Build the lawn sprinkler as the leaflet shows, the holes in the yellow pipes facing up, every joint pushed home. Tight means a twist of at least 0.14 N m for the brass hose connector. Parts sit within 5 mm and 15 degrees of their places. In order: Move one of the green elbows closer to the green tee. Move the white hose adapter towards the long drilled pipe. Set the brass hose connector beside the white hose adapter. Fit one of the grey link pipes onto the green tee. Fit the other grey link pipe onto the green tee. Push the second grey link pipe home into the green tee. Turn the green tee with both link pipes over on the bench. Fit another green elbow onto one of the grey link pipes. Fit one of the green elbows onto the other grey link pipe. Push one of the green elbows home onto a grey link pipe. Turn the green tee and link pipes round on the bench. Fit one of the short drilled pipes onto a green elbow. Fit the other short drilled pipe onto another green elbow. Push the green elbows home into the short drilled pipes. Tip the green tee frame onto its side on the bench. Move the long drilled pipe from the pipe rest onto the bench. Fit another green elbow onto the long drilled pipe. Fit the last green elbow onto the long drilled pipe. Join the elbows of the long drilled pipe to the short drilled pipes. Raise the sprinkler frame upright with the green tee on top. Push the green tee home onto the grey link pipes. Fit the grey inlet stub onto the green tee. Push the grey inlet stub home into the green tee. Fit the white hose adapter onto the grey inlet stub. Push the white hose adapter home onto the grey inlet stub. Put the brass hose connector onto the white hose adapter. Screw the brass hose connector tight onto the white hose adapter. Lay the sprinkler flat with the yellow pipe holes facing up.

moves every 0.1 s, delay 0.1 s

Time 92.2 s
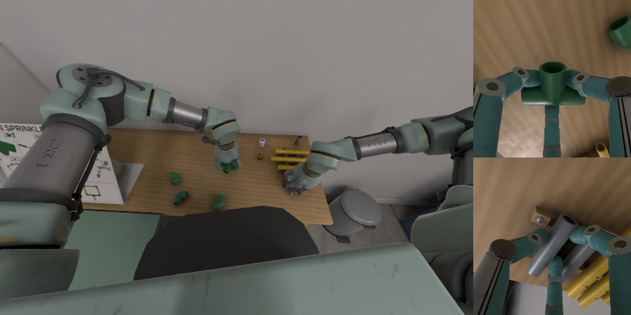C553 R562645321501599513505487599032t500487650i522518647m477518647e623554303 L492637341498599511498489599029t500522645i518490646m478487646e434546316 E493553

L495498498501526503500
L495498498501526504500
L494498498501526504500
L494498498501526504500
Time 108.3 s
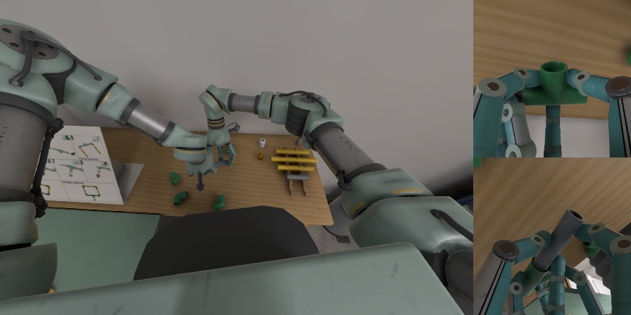C554 R486632341505595469515469406033t500490648i527521648m480521647e547567330 L469634334494594534421517441030t500524646i517491645m478488646e423530310 E493553

R505499498
R507499498
Li461515470m544521461
hold
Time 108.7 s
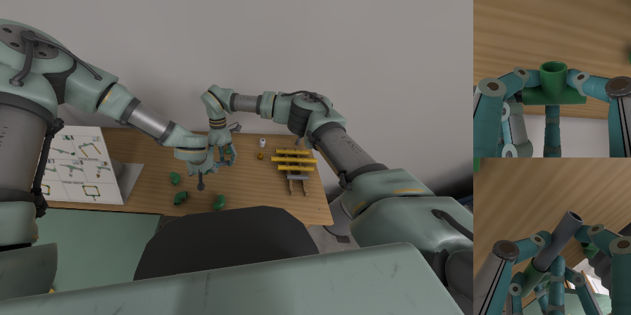C554 R488632341505595469515469406033t500491648i526521648m479521647e548567330 L470634334495594534421517441030t500523646i517491646m478488646e423530310 E493553

hold
L501498499500500500500
R500499499
hold
Rt500513493i495493498m499493499
Rt500504498i498497500m500497500
Rt500499500i501500500m499500500
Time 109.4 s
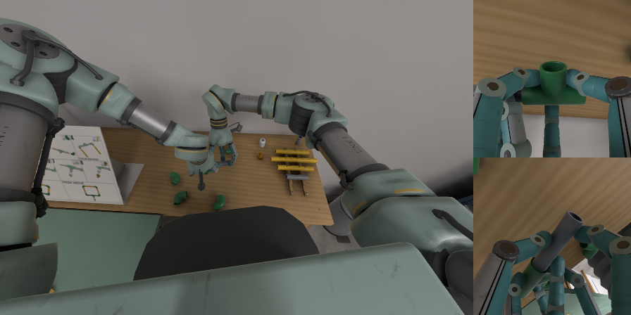C554 R488632341504595469515468406033t500491648i525522648m478521647e549567330 L471634334495594534421517441030t500523646i518490646m478487646e424530310 E493553

Rt500498500i502500500m498501500 L501498499
Rt500497500i503501500m496501500
Rt500496499i504501499m495502500
Rt500482499i510502499m489502500
Rt500482499i510501499m490499500
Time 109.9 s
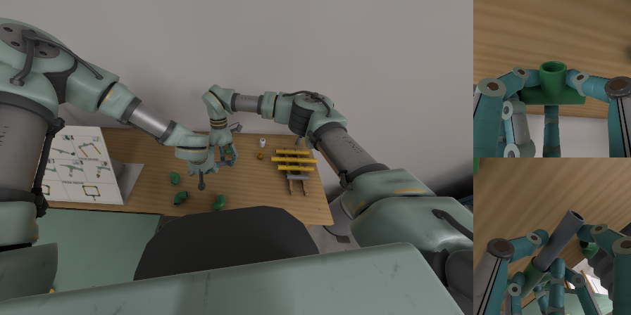C554 R488632341504595469515468406046t500482648i531524647m473524647e549567330 L471634334495594534421517442030t500523646i518490646m478487646e424530310 E493553

Rt500488499i507498499m495496500
Ri502497499m500495499
Rm501495499
Ri499498500m501495499
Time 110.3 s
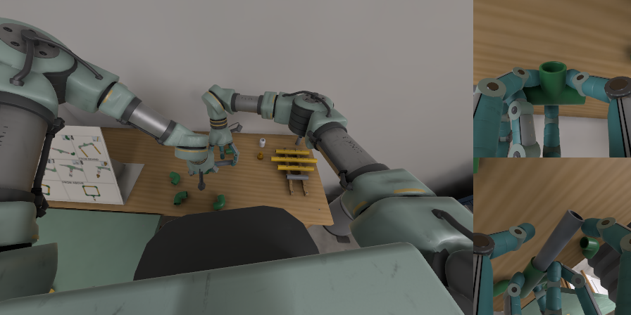C554 R488632341504595469515468406059t500470647i537522646m468521647e549567330 L471634334495594534421517441030t500522645i517490646m478487646e424530310 E493553

hold
Ri498498501m501495500
Ri497498501
Ri497498500
Rm501495500
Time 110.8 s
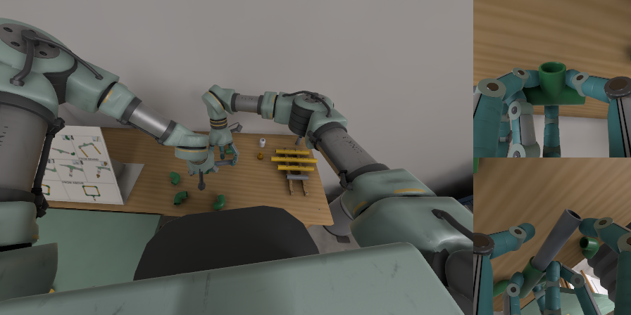C554 R488632341504595469515468406057t500470647i535520647m468520647e549567330 L471634334495594534421517441030t500522645i517489646m478486646e424530310 E493553

Rm501495499
hold
R501499499
Ri499499500m501495499
Ri497498500
Ri495497500
Ri495497500
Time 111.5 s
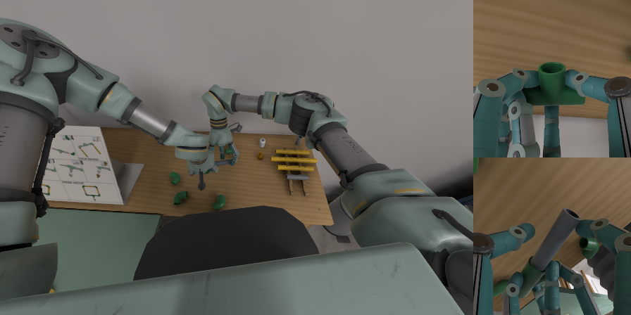C554 R488632341504595469516468406053t500470647i531518647m468518646e549567330 L471634334495594534421517441030t500522645i517489646m477486646e424530310 E493553

hold
Ri497498500
Rm502496500
hold
hold
Ri498499499m502497499
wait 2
R501497500i499498500
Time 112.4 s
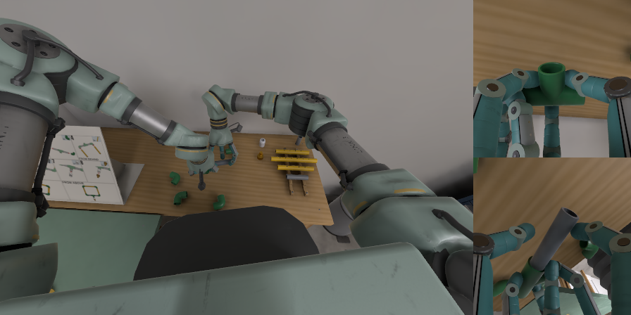C554 R488632341504595469515468406049t500470647i526516646m468518647e549567330 L471634334495594534421517441030t500522645i517489646m477486646e424530310 E493553

R503485504
R506472507500499501500i500498500
R512466508501493503500m501498500
R518469505502487504500
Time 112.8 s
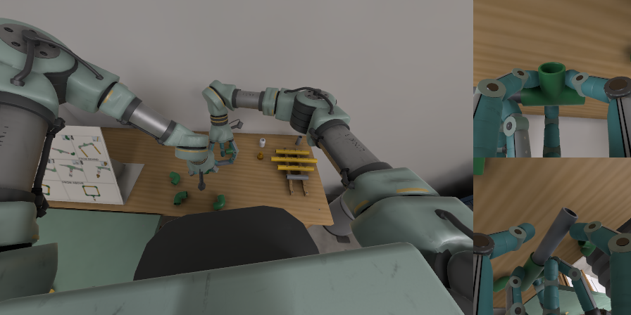C554 R489628343504595469516469406047t500470647i526515646m469516646e549564330 L471634334495594534421517441030t500522645i517489646m478486646e424530310 E493553

R522479501503481506500i499500500m501501500
R523488497504478507500m503500500
R523495495504476507500m505499500 L500498499500497499500
R523499494504475507500 L500499499499493497500
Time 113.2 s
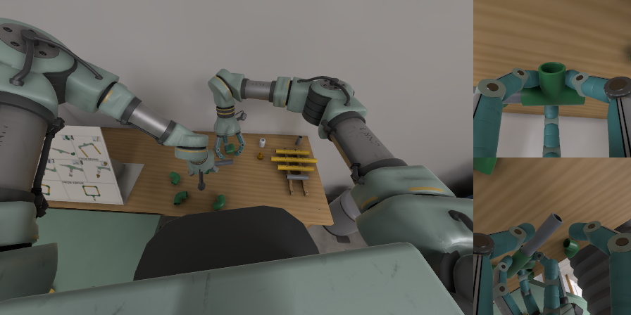C554 R496621344504596473539474412045t500470647i526514646m472516646e558558331 L471634334495594534421517441030t500522645i517489646m478486646e423530310 E493553

R522501494504475506500 L500499500498489495500i461517470m545522461
R522501493504475506500 L500499500497485494500
R522501493504475505500 L500498501496481493500
R522501493504475505500 L500498501496478493500
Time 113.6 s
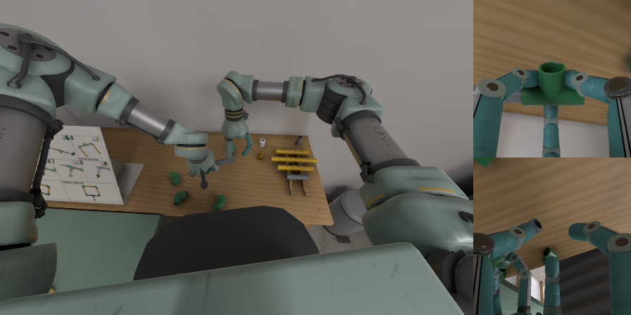C554 R503622342504598479563481425044t500470647i526514646m474515646e567557330 L471634334496595531431520430030t500522645i518489646m478485646e421531310 E493553

R522501493504475505500 L500498501495477493500
R522501493504475505500 L500499500495476493500
R523501493504475505500 L500499500495476493500
R522501493504475504500 L499498500495475493500
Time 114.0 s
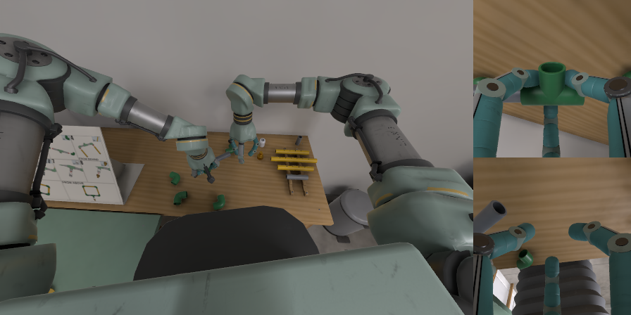C554 R510623341503599484582488444043t500470647i526514646m474515646e575555329 L471634335496597525453520414030t500522645i518489646m478485646e418534309 E493553

R522501493504475504500 L500498501496475493500
R522501493504475503500 L499499500495475494500
R522502493504475503500 L500499501495475494500
R522502493504475502500 L499498501495475495500
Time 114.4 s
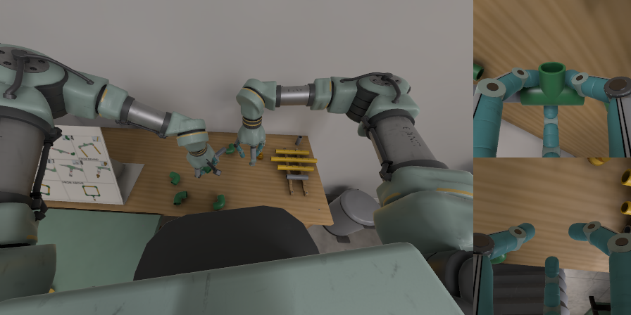C554 R516623339503599489593493464043t500470647i526514646m474515646e580554328 L470634335497598520475518405030t500522645i518489646m478485646e416536309 E493553

R522502493504475502500e522499493 L500498501495475495500
R522501493504474502500 L500498500495475496500
R521501493505474502500 L500499501495475496500
R521501494505474502500 L499499500495475496500
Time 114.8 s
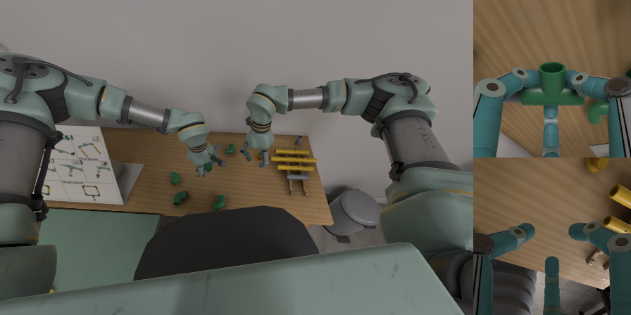C554 R524624338503600495600497495043t500470647i526514646m474515646e589553325 L470634336498599512506513401030t500522645i518489646m478485646e414540309 E493553

R522501494505475501500 L499499500495475496500
R522501493504475500500 L499498501495475497500
R522501493504475500500 L499498501495475498500
R521501493504475500500 L500498501495475498500
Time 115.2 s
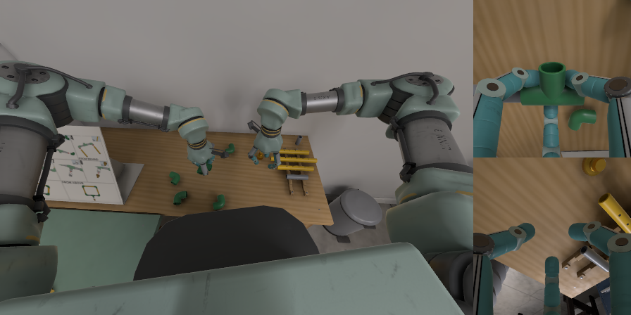C554 R530625336502600500598498518043t500470647i526514646m474515646e595551323 L470634336499600507530507405030t500522645i518489646m478485646e413542309 E493553

R521501493504475499500 L500499500495475498500
R522502493504475499500 L500499500495475498500
R521502493505474499500 L500499501494475499500
R522501493504474498500 L499499501494475500500t501473485i460517469m544523461
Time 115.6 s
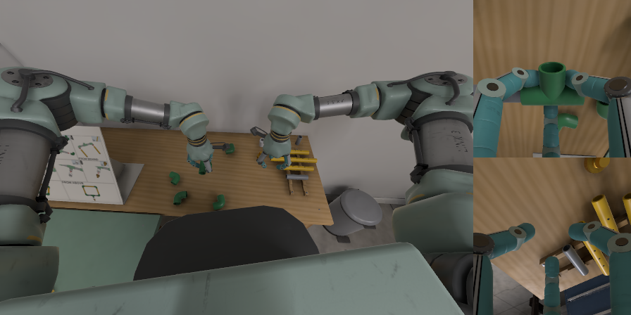C554 R537626335502600506588495547043t500470647i526514646m474515646e603549318 L470634336500600500557500418030t500522645i518489646m478485646e413545309 E493553

R521501493505474498500 L499499501494475500500
R522501493504475498500 L499499500495475500500
R521501494505475498500 L499498500495475500500
R521501493504475497500 L499498500494475501500
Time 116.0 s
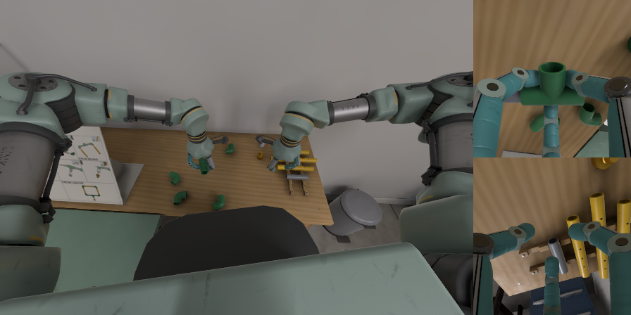C554 R544627333502599511572491569043t500470647i526514646m474515646e609547314 L470634337501600494577496437030t500522645i518489646m478485646e413547309 E493553

R521502493505475496500 L499498501494475502500
R521501493504475496500 L500499501494475502500
R521501493505475496500 L500499501494475502500
R521501493504475496500 L500499500494475503500
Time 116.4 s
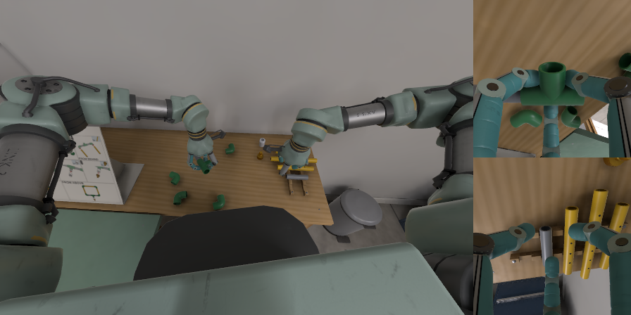C554 R551627332502599517550485585043t500470647i526514646m474515646e615546310 L470634337501599487592494460030t500522645i518489646m478485646e414548310 E493553

R522501493505475495500 L499498500494475503500
R521502493505475495500 L499498501494475504500
R521502493505475494500 L498499501494475504500
R520502494504477495500 L499499501494475504500
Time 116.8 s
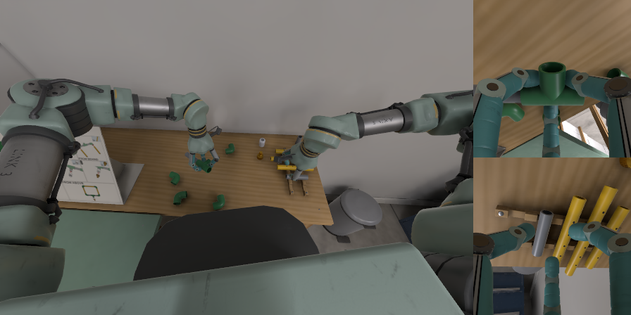C554 R558628330501597522524478595043t500470647i526514646m474515646e621545304 L470634338502598481599496487030t500522645i518489646m478485646e415550310 E493553

R516507495503481495500 L499499500494475505500
R512512496502486496500 L499499500494475505500
R507512497502491497500 L499499500494475505500
L499499501494476506500
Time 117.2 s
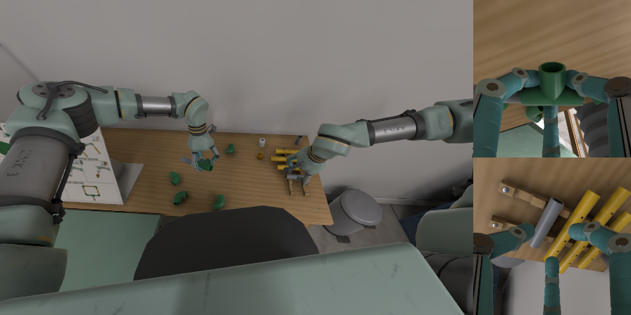C554 R562631329501597525506475597043t500470647i526514646m474515646e624546301 L470634338503597475599501514030t500522645i518489646m478485646e416551311 E493553

L499499501494476506500t501473485i460516468
R499499498500500500500 L499498501494476507500
L499499500494477507500
L499499500494479506500
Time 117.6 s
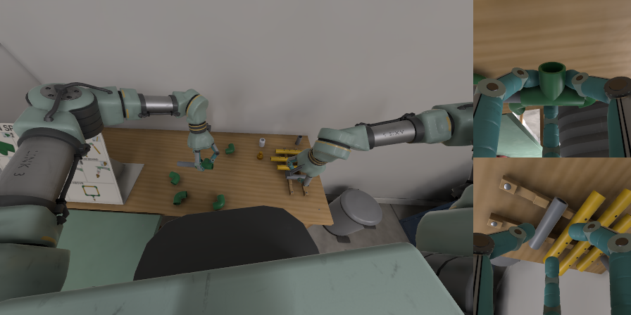C554 R563632329501597526504474596043t500470647i526514646m474515646e624546300 L470634338504595470593508536030t500522645i518489646m478485646e418552312 E493553

L499499500495483505500
L499499499496486504500
L499498499497490503500
L499499499498492503500
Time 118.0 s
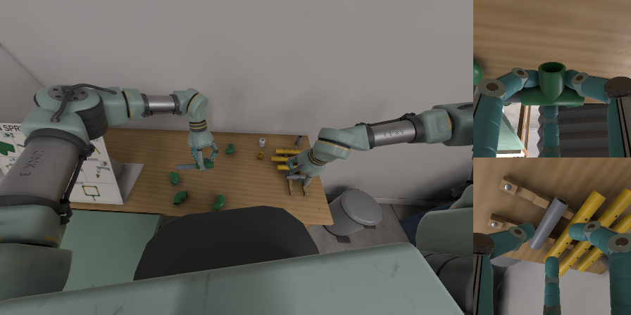C554 R563632329501597526504474597043t500470647i526514646m474515646e624546300 L470634338504594465584515552030t500522645i518489646m478485646e420553312 E493553

L499498499499495502500
hold
hold
hold
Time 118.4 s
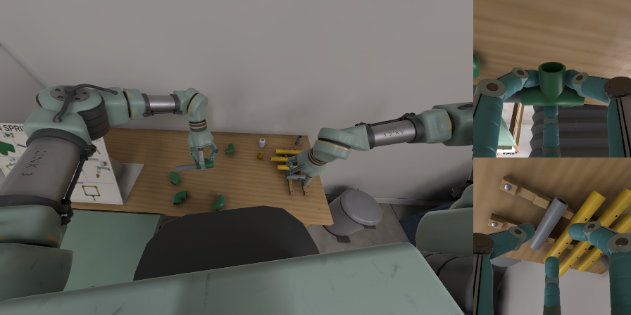C554 R563632329501597526504474597043t500470647i526514646m474515646e624546300 L470634338504593464580518557030t500522645i518489646m478485646e420554312 E493553

L499499499
hold
R499499499
R498499499
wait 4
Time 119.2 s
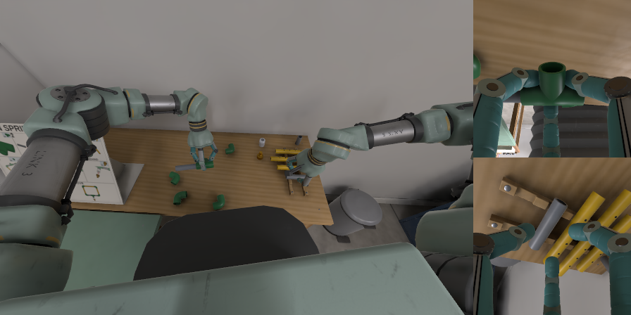C554 R562632329501597526504474597043t500470647i526514646m474515646e624546301 L470634339504593464580518557030t500522645i518489646m478485646e420554312 E493553

R499510502
R499520504 Lt501473485i459516468m543524462
R500527506
R500526506
R500523506
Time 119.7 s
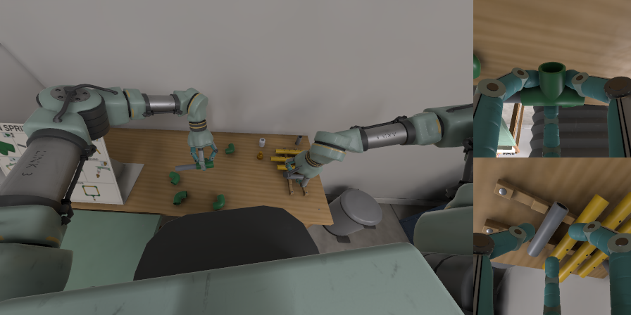C554 R562638331501597526504474597043t500470647i526514646m474515646e623550303 L470634339504593464580518557030t500522645i517489646m478486646e420554312 E493553

R499520505
R499513502
hold
hold
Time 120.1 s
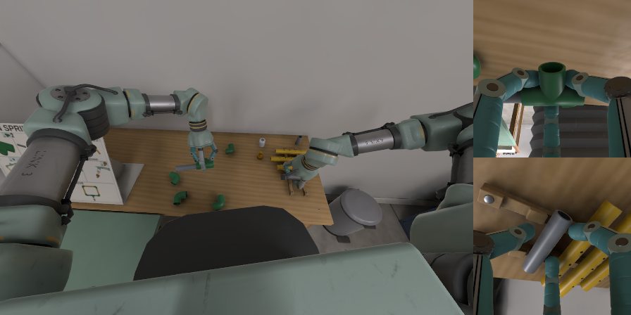C554 R562644332501597526504474597043t500470647i526514646m474515646e621553304 L470634339504593464580518557030t500522645i517489646m478486646e420554312 E493553

hold
R499499499
hold
Rt500511499
Rt500519499
Rt500519498
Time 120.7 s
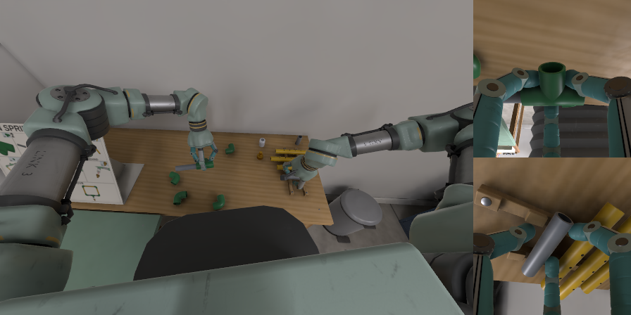C554 R562645333501597526504474597042t500473647i526514646m474515646e621554304 L470634339504593464580518557030t500522645i517489646m478486646e420554312 E493553

Rt500520496
Rt500522493
Rt500524491
Rt500525489m500496500
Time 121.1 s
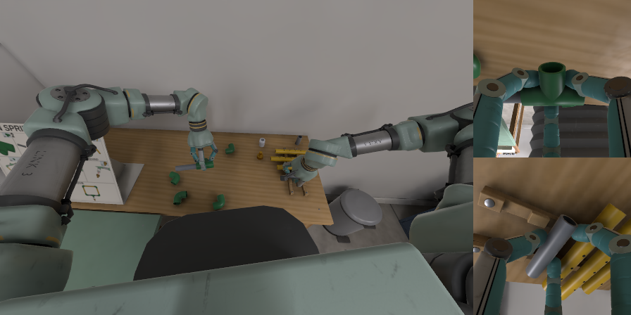C554 R562645332501597525504475597035t500487648i526519647m474519647e621554304 L470634339504593464580518557030t500522645i517489646m478486646e420554313 E493553

Rt500523489i499493500m500494500
Ri499492499m501492499
Rt500521489i499491499m501491499
hold
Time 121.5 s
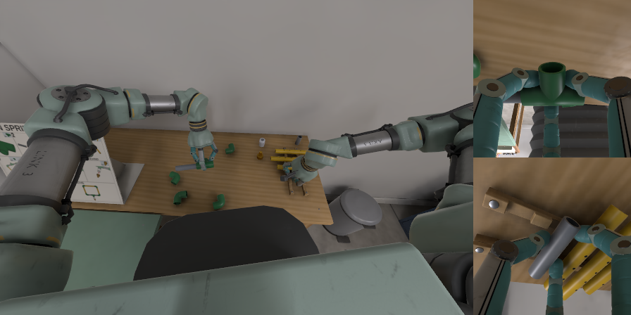C553 R562645332501597525504475597036t500489649i526521647m474521647e621554305 L470634339504593464580518557030t500522645i517489646m478486646e421554313 E493553

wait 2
R500496504
R499484504502500501500
R498471504502502501500
R493466502501508503500
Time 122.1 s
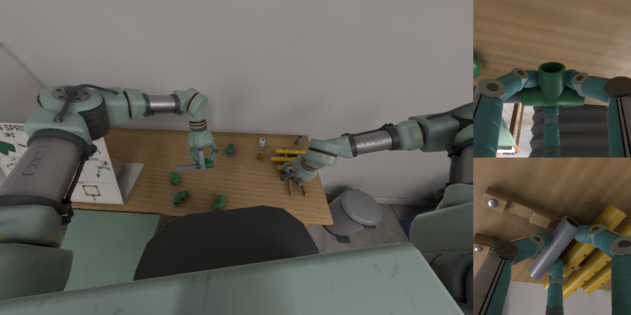C554 R562643333501597526505474597036t500491648i526522647m474522647e622552303 L470634339504593464580518557030t500522645i517489646m478486646e421554313 E493553

R488468500500515504500
R483476500500521506500
R480484501500524506500
R480491502500525507500e486502514
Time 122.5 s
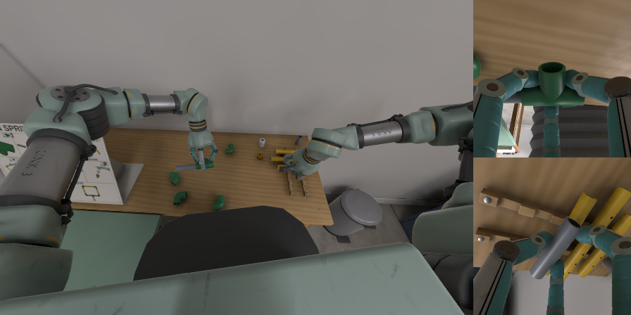C554 R559634333500597526521474594036t500491648i526523647m474523647e621549304 L470634339504593464580518557030t500522645i517489646m478486646e420554312 E493553

R480495502500525507500e485502515
R480496502500525507500e486505514
R480496501500525507500
R480496501501525507500
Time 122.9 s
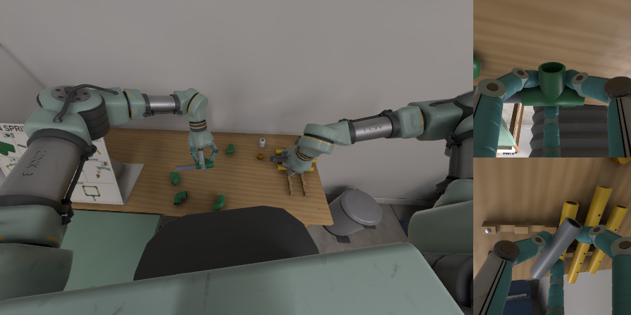C554 R554633334500597526544477587036t500491648i526523647m474523647e618550307 L470634339504593464580518557030t500522645i517489646m478486646e420554312 E493553

R480496501501525507500
R479496501501524507500
R480496502500524507500
R480496502500524507500 Lt501474485i459516467m544522462
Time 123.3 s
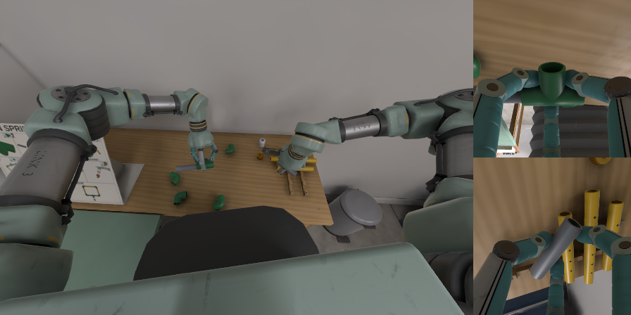C554 R548632334500597526567481572036t500491648i526523647m474523647e613553311 L470634339504593464580518557030t500522645i517489646m478486646e420554312 E493553

R480496502500525507500
R480496501500525507500
R479496501500525507500
R480496501500525507500
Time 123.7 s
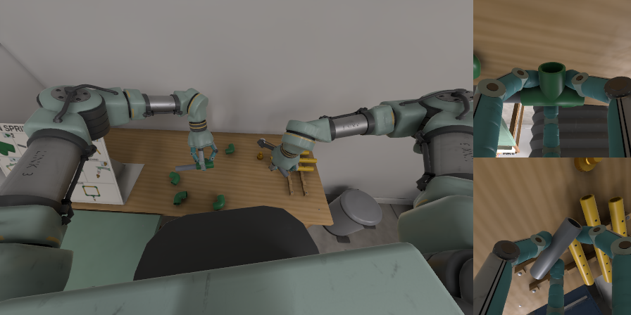C554 R541631335499597526585487551036t500491648i526523647m474523647e609555314 L470634339504593464580518557030t500522645i517489646m478486646e420554312 E493553

R480496501500525507500
R480496502500525507500
R480496502500525507500
R480496502500525507500
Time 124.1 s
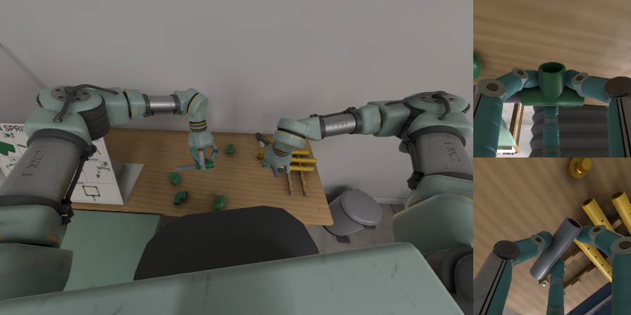C554 R535631336499597526596494526036t500491648i526523647m474523647e604558317 L470634338504593464580518557030t500522645i517489646m478486646e420554312 E493553

R480496501500525507500
R480496501500524507500
R480496501500524507500
R480497501500525507500
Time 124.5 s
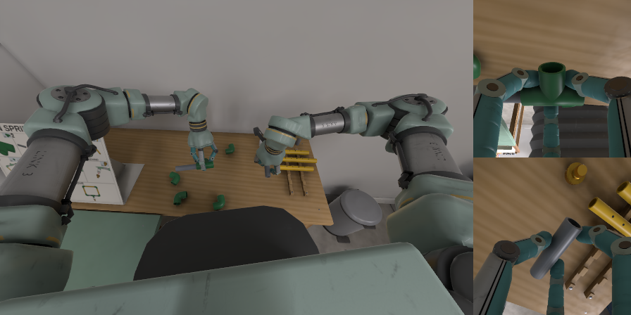C554 R529630337499597526600502500036t500491648i526523647m474523647e599561320 L470634338504593464580518557030t500522645i517489646m478486646e421554312 E493553

R480496502500525507500
R480496502500525507500
R480496502500525507500
R480496501500525507500
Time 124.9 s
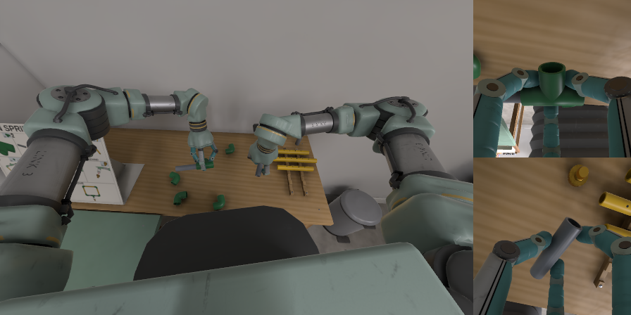C554 R523629338498597526595510470036t500491648i526523647m474523647e592565323 L470634338504593464580518557030t500522645i517489646m478486646e421554312 E493553

R480496501500525507500
R480496501500525507500
R480496502500525507500
R480496501500524508500e481502506
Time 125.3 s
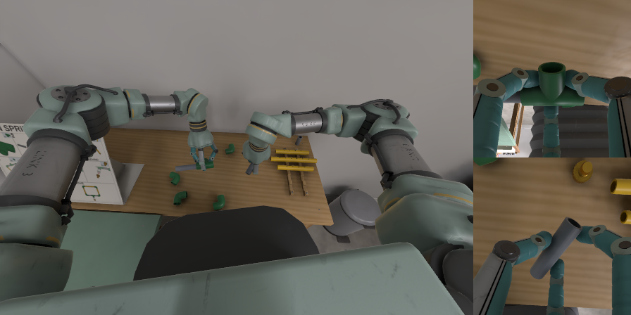C554 R516628338498597526582516445036t500491648i526523647m474523647e587568325 L470634338504593464580518557030t500522645i517489646m478486646e421554312 E493553

R480497502500524508500e482500506
R481496502499524507500e482499506
R481496502499525507500e481498506
R481496501499525507500e481501505
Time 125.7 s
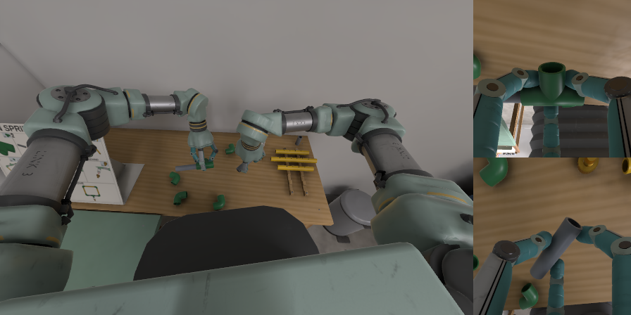C554 R510627339497597526564522426036t500491648i526523647m474523647e581568326 L470634338504593464580518557030t500522645i517489646m478486646e421554312 E493553

R480496501500525507500e480497506
R480496501500525507500e481498505
R481497502499525507500e481498505
R481498501499523507500e482500504
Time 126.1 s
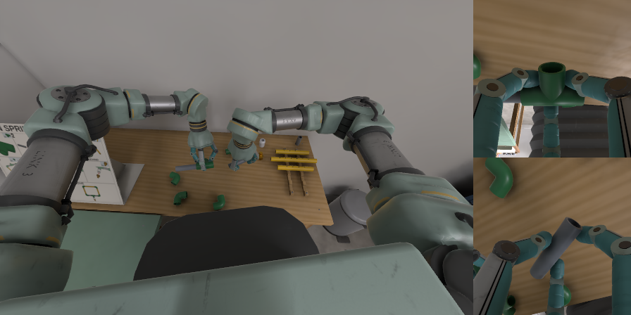C554 R504627340497597526539525412036t500491648i526523647m474523647e575567328 L470634338504593464580518557030t500522645i517489646m478486646e421554312 E493553

R481500501499521506500e482499504
R482504500500516505500e482502503
R484508499500512504500e483502502
R485513498e485502502
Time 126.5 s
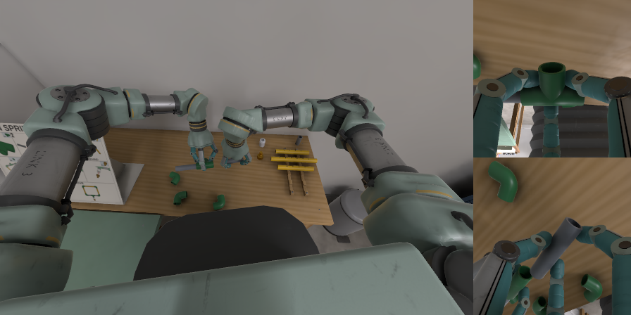C554 R499627340496597526519526405036t500491648i526523647m474523647e571567329 L470634338504593464580518557030t500522645i517489646m478486646e421554312 E493553

R488514498 Lt501475486m544523462
R491511498
hold
hold
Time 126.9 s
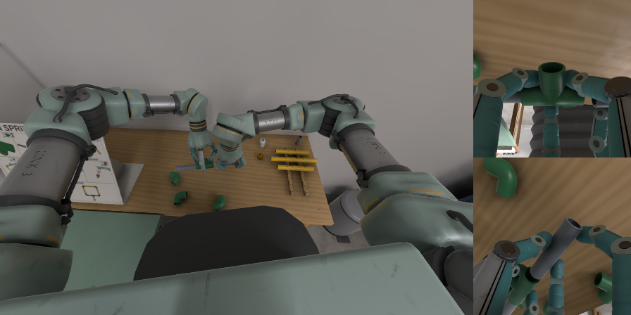C554 R495631340496597526513526404036t500491648i526523647m474523647e566568329 L470634338504593464580518557030t500522645i517489646m478486646e421554312 E493553

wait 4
R501498499
hold
hold
R499498500500500499500
R497498501
